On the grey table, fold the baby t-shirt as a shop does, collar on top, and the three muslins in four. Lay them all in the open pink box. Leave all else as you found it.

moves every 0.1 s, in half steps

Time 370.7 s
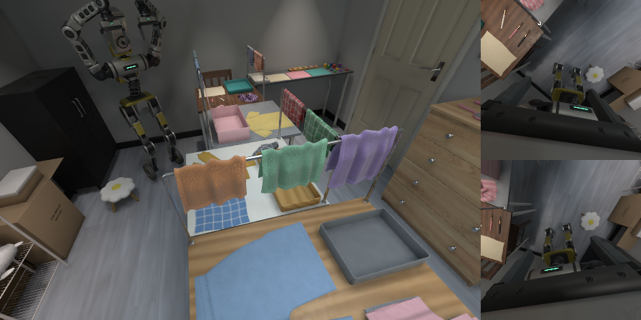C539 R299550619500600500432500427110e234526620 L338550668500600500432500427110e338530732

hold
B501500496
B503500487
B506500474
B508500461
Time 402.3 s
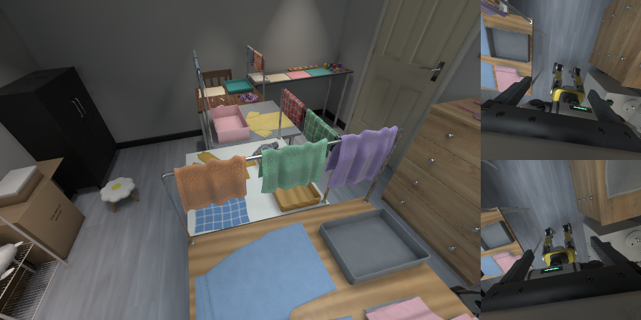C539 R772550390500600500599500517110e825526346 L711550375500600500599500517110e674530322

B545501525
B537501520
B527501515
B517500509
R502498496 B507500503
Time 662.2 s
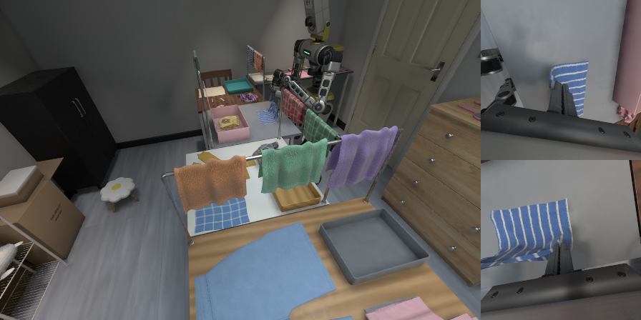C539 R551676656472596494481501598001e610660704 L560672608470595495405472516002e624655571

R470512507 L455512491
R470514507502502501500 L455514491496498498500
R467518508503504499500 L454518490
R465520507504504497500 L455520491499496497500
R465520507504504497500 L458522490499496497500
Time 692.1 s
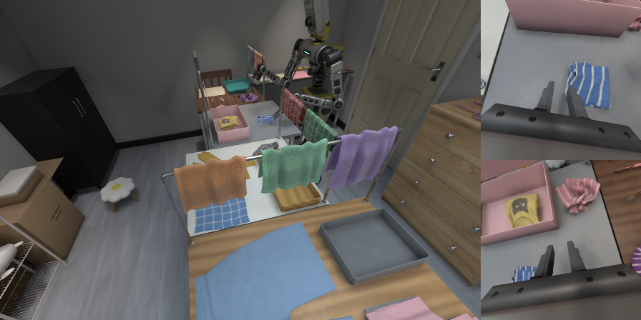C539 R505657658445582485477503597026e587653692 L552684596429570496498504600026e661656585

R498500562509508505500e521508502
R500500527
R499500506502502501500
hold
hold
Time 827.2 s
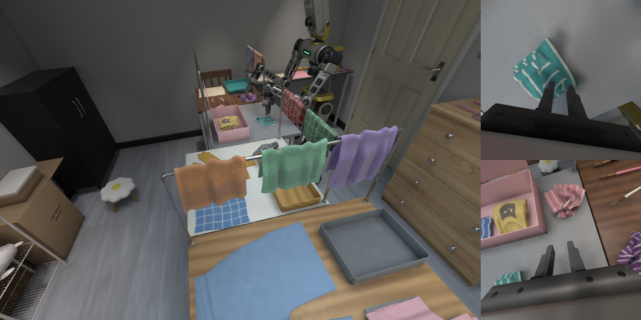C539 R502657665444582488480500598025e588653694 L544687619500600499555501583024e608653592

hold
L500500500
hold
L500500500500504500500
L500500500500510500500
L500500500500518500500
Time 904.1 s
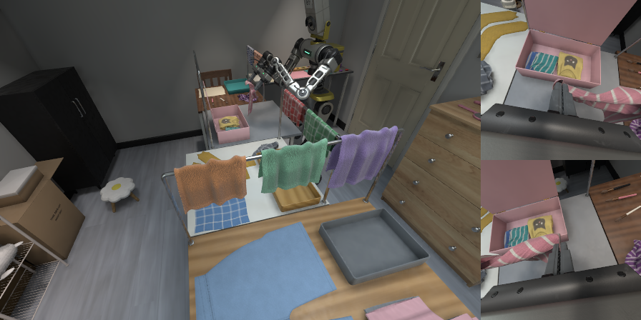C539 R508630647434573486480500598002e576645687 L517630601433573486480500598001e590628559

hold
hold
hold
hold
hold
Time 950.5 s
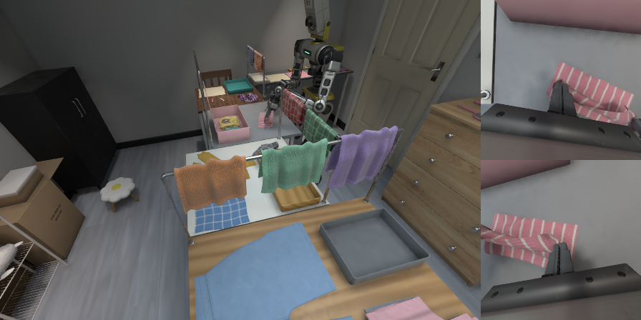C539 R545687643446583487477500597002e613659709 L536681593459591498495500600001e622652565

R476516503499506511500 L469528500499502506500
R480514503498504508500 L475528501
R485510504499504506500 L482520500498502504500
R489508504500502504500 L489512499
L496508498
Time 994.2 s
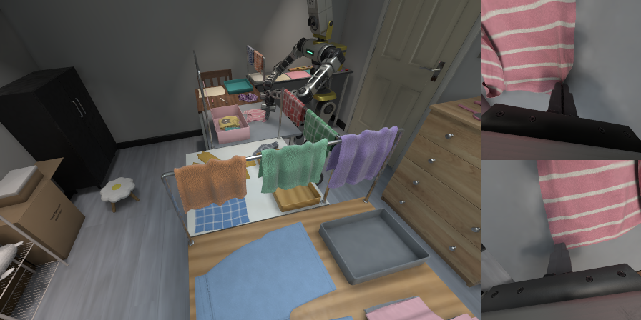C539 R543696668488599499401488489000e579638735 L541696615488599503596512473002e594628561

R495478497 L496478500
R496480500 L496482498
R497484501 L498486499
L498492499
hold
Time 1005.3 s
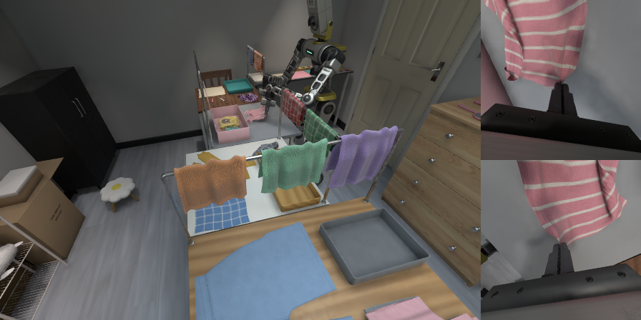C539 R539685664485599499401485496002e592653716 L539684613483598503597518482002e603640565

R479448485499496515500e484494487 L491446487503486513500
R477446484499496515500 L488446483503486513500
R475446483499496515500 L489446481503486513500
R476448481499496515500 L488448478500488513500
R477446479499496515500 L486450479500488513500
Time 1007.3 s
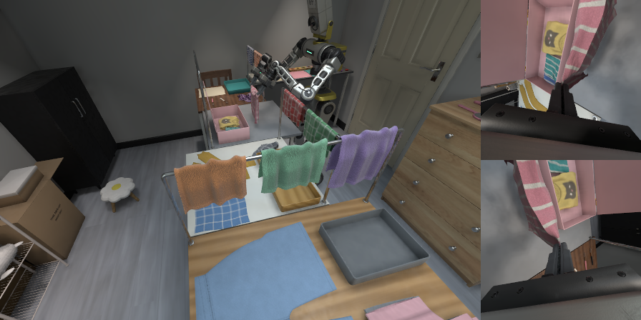C539 R512637645444582488420443484002e568637702 L522637595444582488580557517002e597628557

hold
hold
hold
hold
hold
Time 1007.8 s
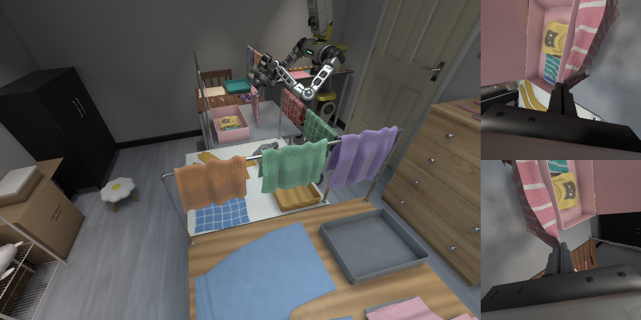C539 R512637645444582488420443484002e569637702 L522637595444582488580557517002e597628557

L502500501
hold
hold
hold
hold
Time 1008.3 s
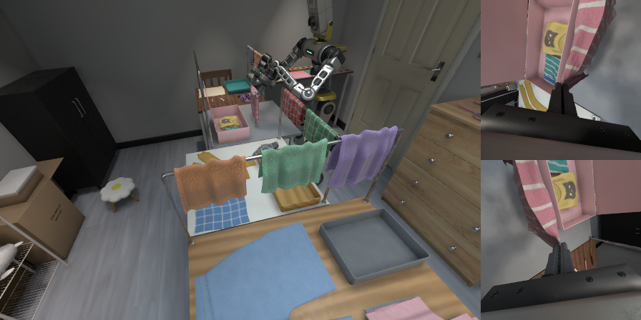C539 R512637645444582488420443484002e569637702 L523637595444582488580557517002e597628557

hold
hold
hold
hold
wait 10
R497500492 L498502490
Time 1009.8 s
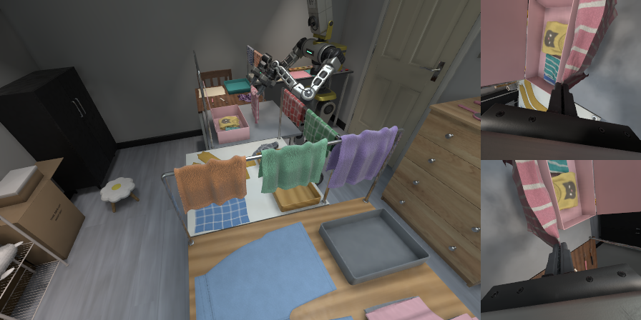C539 R512637645444582488420443484002e569637702 L523637595444582488580557517002e597628557

R497500480 L497504480
R495500466 L495506466
R495502457 L492508458
R494506454 L491514455
R494508459 L491520460
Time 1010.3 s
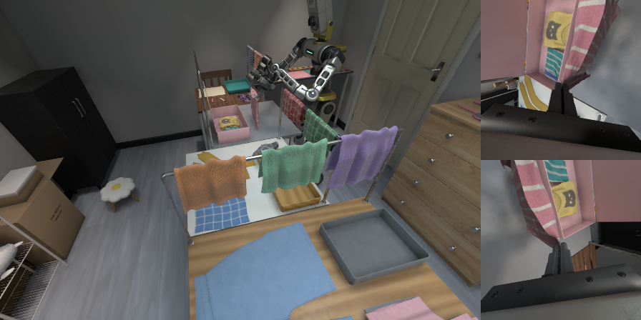C539 R511638635444582489420443484002e567635695 L521640585444582488580557517002e601628552

R496512473 L494524472
R498514490 L498528490
R500518513501500498500 L502532514501500498500
R503522533502500496500 L503534533
R510520543500500496500e516520530 L507528544500500496500
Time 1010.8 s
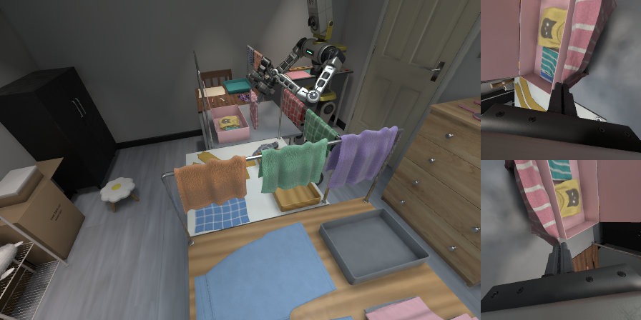C539 R511643637445583489419444484002e568636696 L521648587445583489581556517002e604631552

R517516547500500496500e518520531 L514522547500500496500
R523514543501500494500 L520518544503500495500
R528514539501500494500 L525516539503500495500
R534514535503500495500 L531514536501500494500
R537514532503500495500 L537516534501500494500
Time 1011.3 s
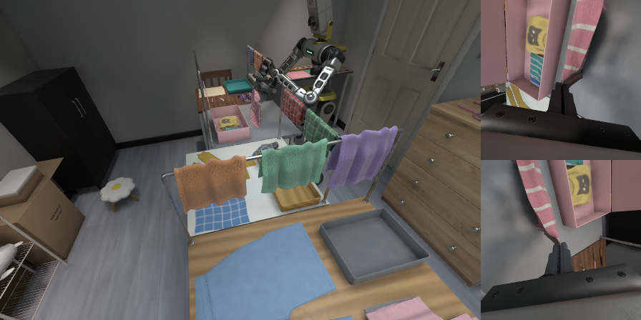C539 R518647648449586490416448483002e573642705 L528653598449586490584552517002e603634557

R539516529501500494500 L539516529501500494500
R541518525501500494500 L541516525501500494500
R540520523502500492500 L540518523501500494500
R538522522502500492500 L537520519502500492500
R532520516501500494500 L533516514501500494500
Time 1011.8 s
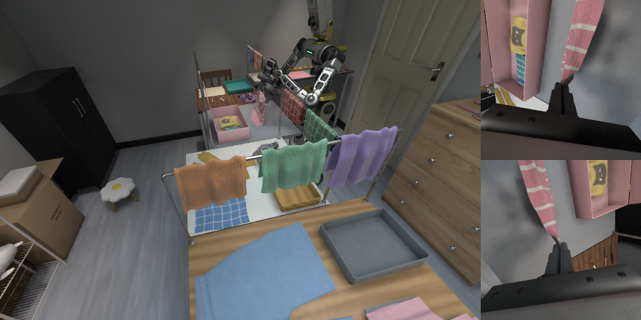C539 R529652655455589491413454483002e580646711 L538658605455589491587546518002e606638559

R528516512503500495500 L528514512501500494500
R519512507502500496500 L519508507
R510508503 L511506505
R504504500
hold
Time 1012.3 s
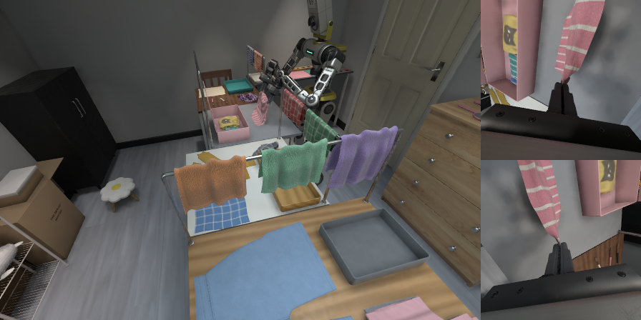C539 R533655656457590491412456482002e583648713 L542660606457590491588544518002e607639560

R500500500
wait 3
R494496499500498500500 L500498500500498500500
R488488496499496502500 L498496499
R479480492498494504500 L496494500500496500500
R471474490497492505500 L493492501499492502500e493504514
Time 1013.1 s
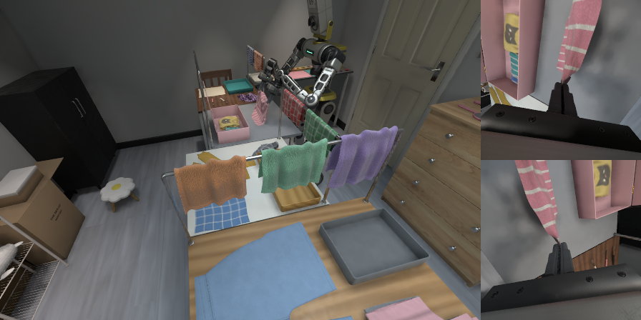C539 R529652655455589489414454479002e581646713 L541659606457590490587544521002e607639560

R469472491499490506500 L492490503499492502500
R470472489498490508500 L493490501499492502500
R468472488498492508500 L493488501501492503500
R468472488497492505500 L493490501499492502500
R470472489497490505500 L491490500499492502500
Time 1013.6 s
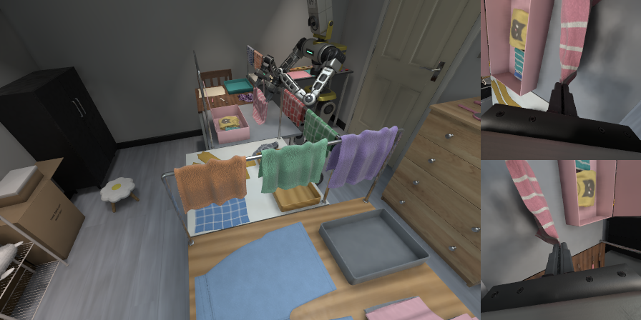C539 R521644652452586483418449473002e574642711 L539656607456589486584546527002e604639564

R471474490498490508500 L493490501499494502500
R477480493499494506500 L496492500499496502500
R484486496498496504500 L497496501500496500500
R492492498
hold
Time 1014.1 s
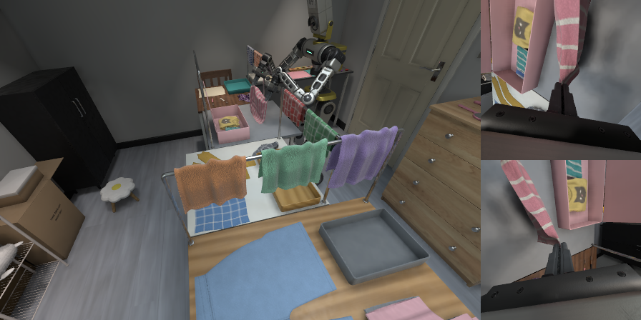C539 R516640651449584480422445470002e571639711 L538654607456588484583547530002e602639565

hold
hold
hold
hold
hold
hold
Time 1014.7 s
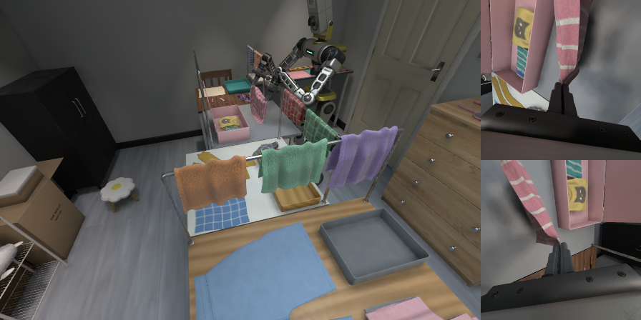C539 R516640651449584480422445470002e571639711 L538654607456588484583547530002e602639565

hold
hold
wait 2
R501504498
R501510498 L501500498
R501520498e513510497 L504500496
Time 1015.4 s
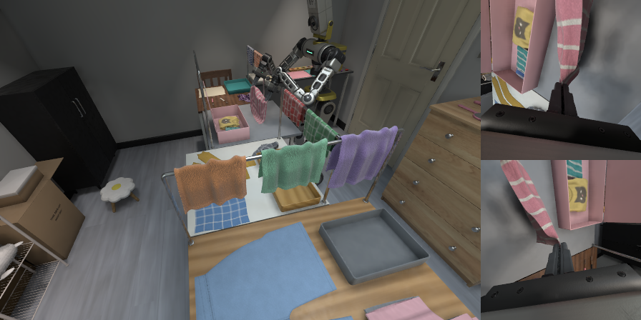C539 R516641650449584480422445470002e572640711 L538654607456588484583547530002e602639565

R504524497 L507500495
R512524495501500498500 L513500493
R520522497 L518500491
R529518497502502496500 L522502491501502498500
R535516497503504495500 L527502491502504496500
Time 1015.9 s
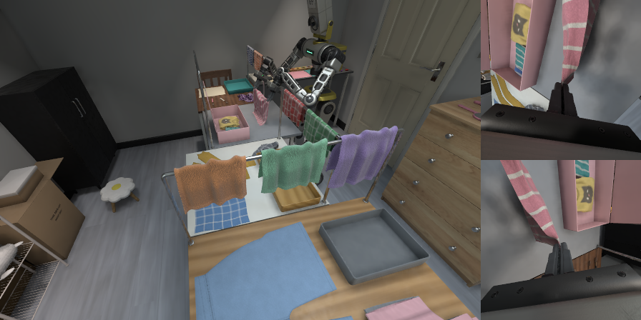C539 R520647649451585481421447470002e576643711 L542655605456589485584546529002e605640563

R536514500503504495500 L527504491502504496500
R535512502502504496500 L525506495502504496500
R535514502502504496500 L524508497500506496500
R534514504502506496500 L524508497500506496500
R534514504500506496500 L521508497502504496500
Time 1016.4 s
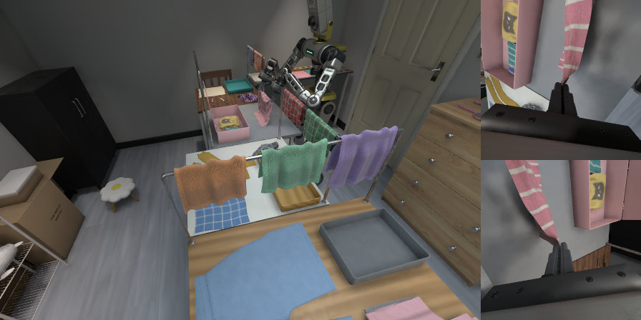C539 R530651650453587485417451473002e580646711 L549656603459590488587543526002e610641559

R532514503500506496500 L519510498502504496500
R531516505503506495500 L520512501500504496500
R531516505503504495500 L521512499499504497500
R529516506502504496500 L516512499501504498500
R522516505500504496500 L513512500
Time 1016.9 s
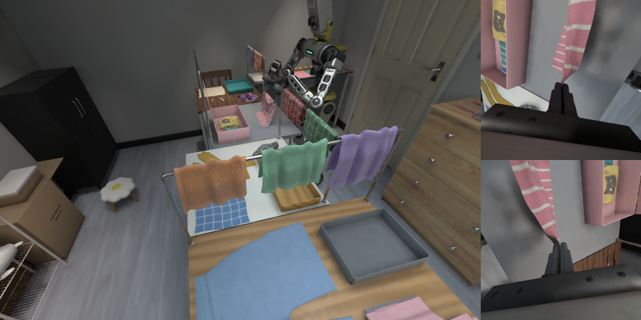C539 R539655651456589488414454476002e584649712 L555659603461591490589541522002e614642557

R516512504500504496500 L509508500501502498500
R510506503 L504506500
R504502500 L502502501501500498500
hold
L500500500
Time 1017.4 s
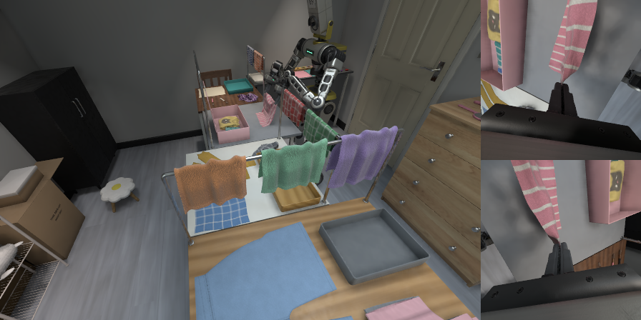C539 R541657652458590489413456478002e586650712 L556661603462592491589539522002e616642556

hold
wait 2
R506506501 L504506500
R513516500501502498500 L510514498
R525528499502504496500 L519524498499502497500
R536538500501504494500 L524532501500504496500
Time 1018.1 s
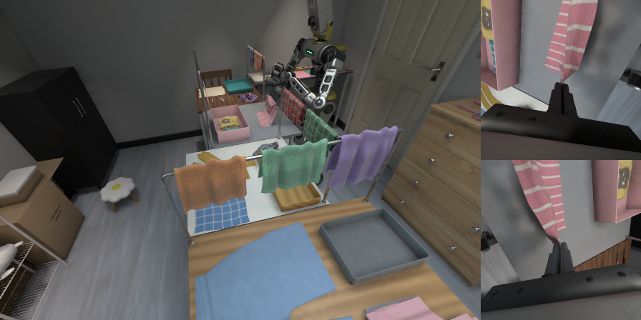C539 R545661652459591490412458479002e589651713 L559665603463592491590538521002e618642555

R538542504501504494500 L527536500503504495500
R538544504501504494500 L528538498503504495500
R539546502502504492500 L527540500501504494500
R539546502502504492500e538514506 L527542500501504494500
R538546501502506492500 L527542500501504494500
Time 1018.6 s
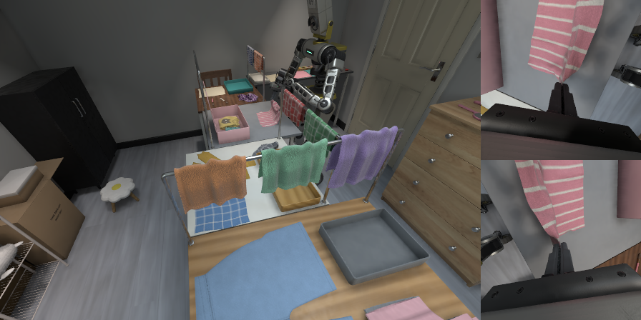C539 R556674653465593493408464483002e598655716 L566676603468594494593533518002e627644552

R538546501502506492500 L527542500501504494500
R537546503503504490500 L526542502502504492500
R534544504501504489500 L523540503502504492500
R525532504499504493500 L518530500501504494500
R515520501500502496500 L512518499500502496500
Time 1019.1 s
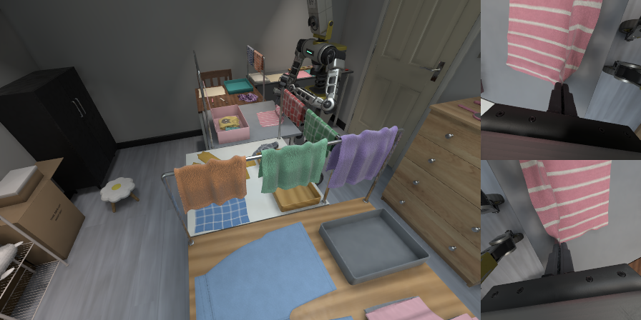C539 R565685653472596496405472486002e606657718 L572686603473596496595527515002e633644551

R506510501 L504510500
hold
R500500500
hold
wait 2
R499494497 L499494497500502500500
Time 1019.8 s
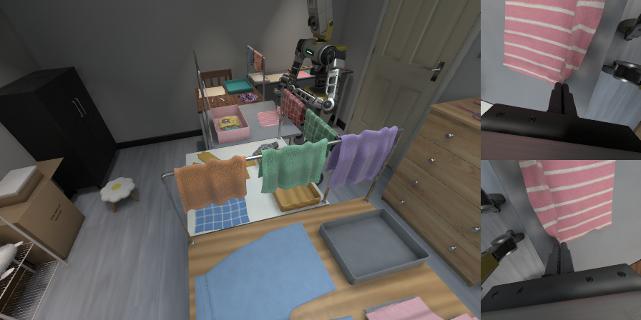C539 R565686653473596496405472486002e607657718 L573686603474597496595526515002e633644551

R498488495500502500500 L496488494
R494478490500504500500 L490480488499504502500
R490470488500504500500 L486472484
R484470487501504498500 L477472484501504503500
R474474489 L469474486
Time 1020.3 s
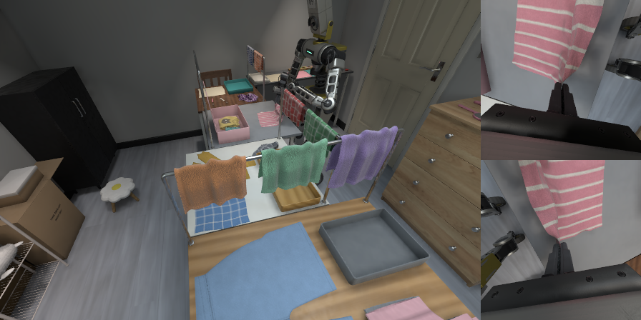C539 R563679651473596497404473489002e604657713 L569681600472596497595528512002e631642548

R463480493 L460480491500502500500
R455486495 L454484494499500497500
R451492495499500497500 L451492495500500496500
R449498494500500496500 L451498495
R451506495500500496500 L452506494502500496500
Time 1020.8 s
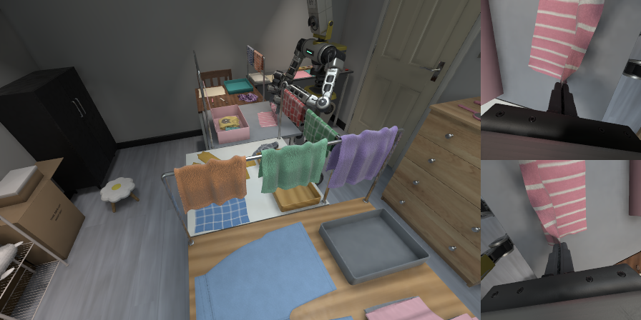C539 R551676649475597497404475489002e595655708 L557677598475597497596526511002e621641551

R454514494500500496500 L453512496501500494500
R455518495501500494500 L455518495501500494500
R457520496501500494500 L458522494501500494500
R460524495501500494500 L462524496501500494500
R464530495499500493500 L466528496499500493500
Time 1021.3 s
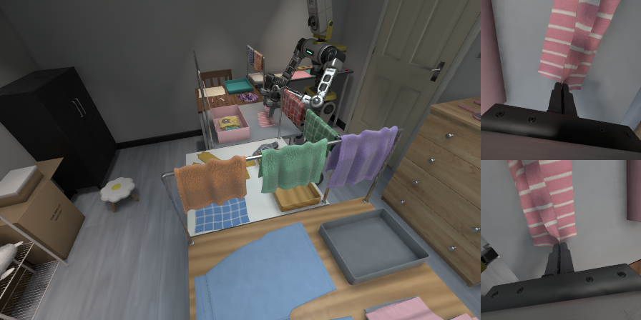C539 R539681648481598498402481489002e588652704 L545682596481598498597519512002e613640555

R468530497499500493500 L472528497501500494500
R476530499501500494500 L477526497500500496500
R485522499502500496500 L485520499500500496500
R492514498 L491514500
hold
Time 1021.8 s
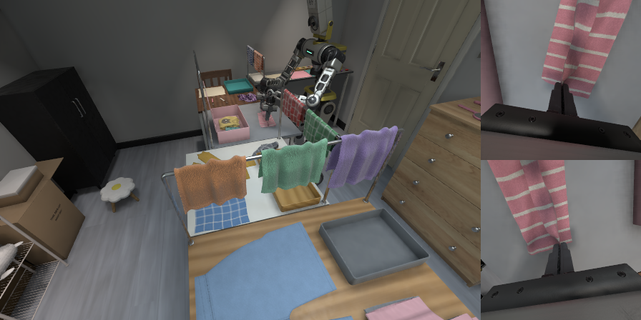C539 R533688647486599498402486489002e585650702 L539689596486599499598514512002e608640559

hold
hold
R496504500500502496500 L496504498499502497500
R492508498501504494500 L492508498501504494500
R487510498499506493500 L486510497502506492500
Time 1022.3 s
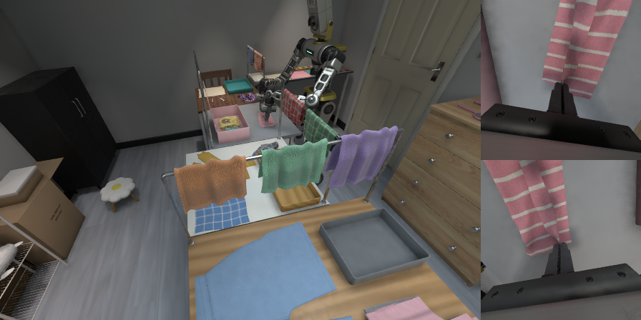C539 R531689647489599499401489491002e584650701 L538690595489599499599511510002e607639560

R485514499500508491500 L481512497500506491500
R485518499501506489500 L483516498501504489500
R487518498501502489500 L486516497501502489500
R492518498501500489500 L489516499501502489500
R494516499501500489500 L491516500501502489500
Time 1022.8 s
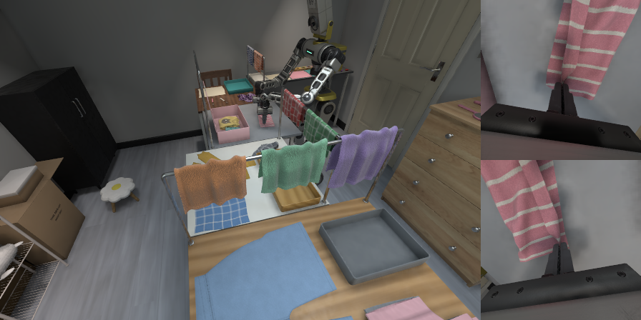C539 R528694646499600500400499494002e581647697 L534694595499600500600501506002e601637565

R496514500500500491500 L494514499500500491500
R496510500499500493500 L496510500501500494500
R497506501 L498506499500500496500
hold
hold
hold
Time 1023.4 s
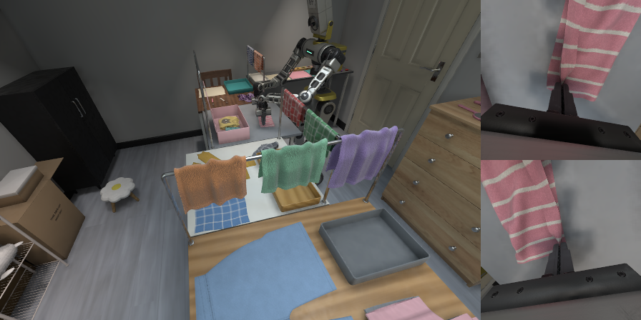C539 R527696646503600500400503494002e579646695 L533696595503600500600497506002e598636567

R502500501501500498524 L500500500500500500524
hold
R500500500500500500500
hold
hold
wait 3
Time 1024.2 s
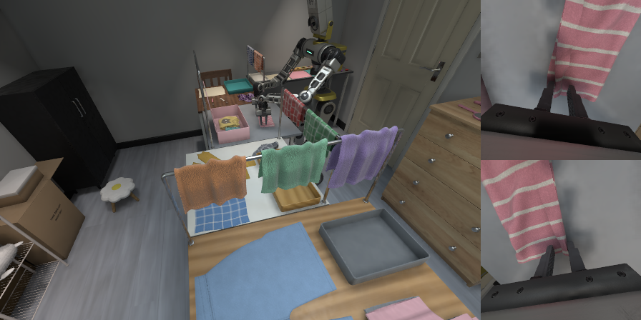C539 R528696647504600500400504494026e579645695 L533696595503600500600497506026e598636567

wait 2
R496502498 L497502501499500502500
R494504499499500502500 L493504501
R487504498500500504500 L488504501500500504500
R482504500501500507500 L483502498501500507500
R480500499500500509500 L481502497501500507500
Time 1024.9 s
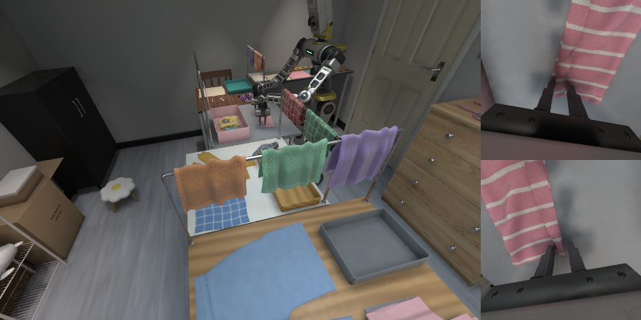C539 R525697646501600500400501494026e578645694 L531697595500600500600500506026e597636568

R479498501498500508500 L479500498498500508500
R478498500498500508500 L478500500498500508500
R478500500501500507500 L479500498501500507500
R479500498501500507500 L480500499501500507500
R479500498499500506500 L482500500499500506500
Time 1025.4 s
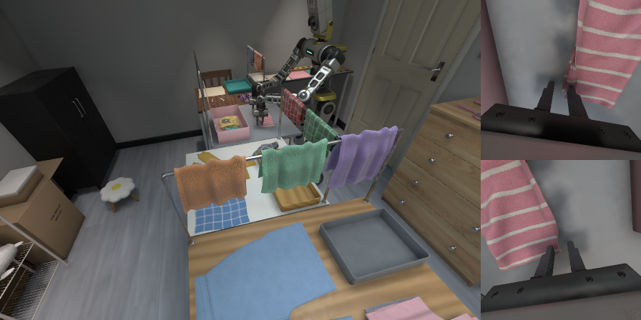C539 R519697646493600500400493494026e577644694 L525697594493600500600507506026e596635569

R479500498499500506500 L484498501500500504500
R480500499500500504500 L484498501500500504500
R487500498 L487500498
R491498500499500502500 L492498498498500504500
R494484499499500506500 L496486500499500506500
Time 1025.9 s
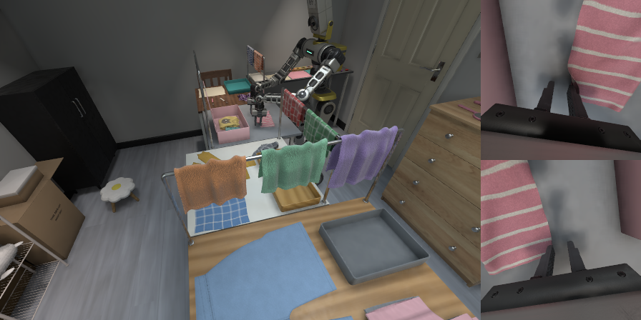C539 R515697646490599499401490494026e575642693 L521697594489599499599511506026e594635570

R496470500499500511500 L498472499500500509500
R504460502499500511500 L502460496500500509500
R509454505500500509500 L508454497500500509500
R519454507501500507500 L518452496500500509500
R528458512500500504500 L529456492499500506500
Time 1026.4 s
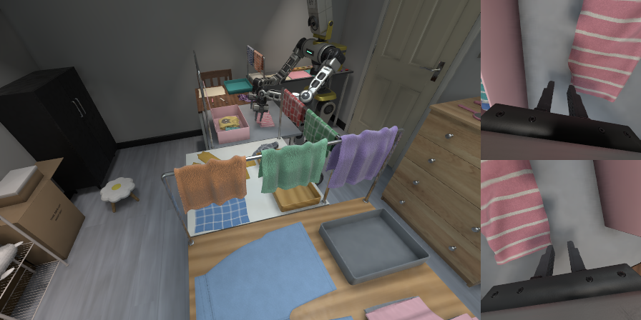C539 R516686647481598499402481494026e577644698 L523686594481598499598520506026e599635564

R532466512501500503500 L533466492
R529474510 L528476494
R518488505500500500500 L518488496500500500500
Re508504497
R500500500
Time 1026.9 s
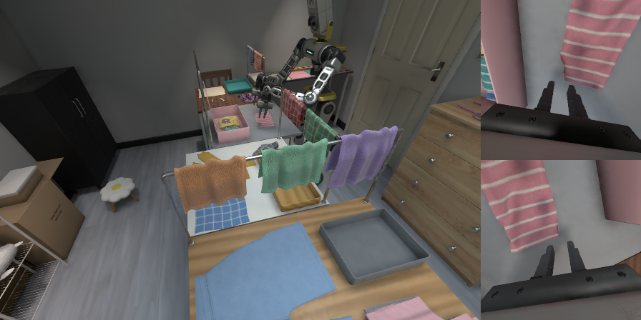C539 R522680649479598499402479494026e580647701 L529680592479598498598521506026e603635558

L497500501
hold
Le495488488
Le488470474
Le487462469
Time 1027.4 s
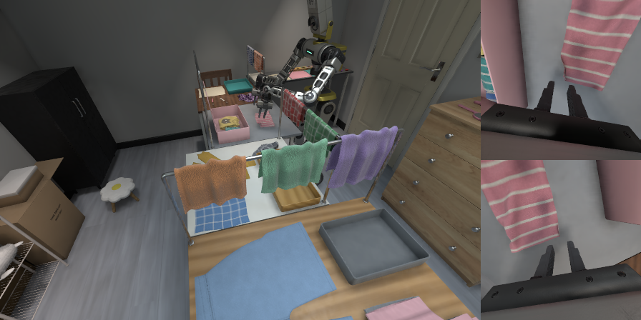C539 R522680649480598499402480494026e580647701 L528680592479598498598521506026e602632556

Le485460472
Le486458475
Le485458477
Le485458481
R500500500499502502503 L500500500502498501503e488468487
